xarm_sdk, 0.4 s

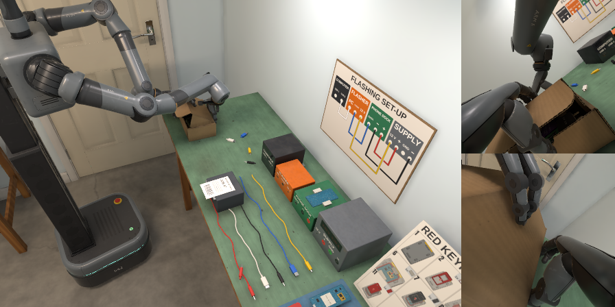R 681 -168 55, 0 -1 -100, 31 95 -1, 66, tips 16 6 124, 27 88 125, 6 88 124, -16 88 121. L 553 -125 118, 45 -9 -89, -87 18 -46, 88, tips 17 6 123, 28 -98 124, 6 -98 124, -17 -97 121. Base. Camera 73 -1282 990, 39 62 -68, 84 -54 0
right.set_servo_cartesian([680.8, -167.7, 55.3, -179.7, 0.4, 161.8])
right.set_gripper_position(583)
right.move_thumb(16.2, 5.8, 123.5)
right.move_index(27.3, 88.3, 124.7)
right.move_middle(5.6, 88.0, 124.4)
right.move_ring(-16.3, 88.3, 121.2)
left.set_servo_cartesian([553.4, -125.2, 118.1, -152.7, 0.0, -101.6])
left.set_gripper_position(779)
left.move_thumb(17.1, 6.4, 123.1)
left.move_index(28.3, -97.9, 124.3)
left.move_middle(5.6, -98.2, 124.2)
left.move_ring(-17.1, -97.3, 120.9)
base.move(0.0, 0.0, 0.0)

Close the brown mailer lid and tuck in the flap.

right.set_servo_cartesian([680.1, -166.3, 54.8, -179.8, 0.2, 162.2])
right.set_gripper_position(579)
right.move_thumb(16.4, 5.3, 123.6)
right.move_index(27.0, 87.9, 124.7)
right.move_middle(5.6, 87.8, 124.3)
right.move_ring(-16.4, 88.5, 121.2)
left.set_servo_cartesian([587.0, -130.6, 110.6, -160.9, 0.2, -101.7])
left.set_gripper_position(665)
left.move_thumb(17.1, -1.7, 124.7)
left.move_index(27.5, -92.8, 125.8)
left.move_middle(5.6, -96.8, 124.5)
left.move_ring(-17.3, -97.1, 120.9)
base.move(-0.1, 0.0, 0.0)
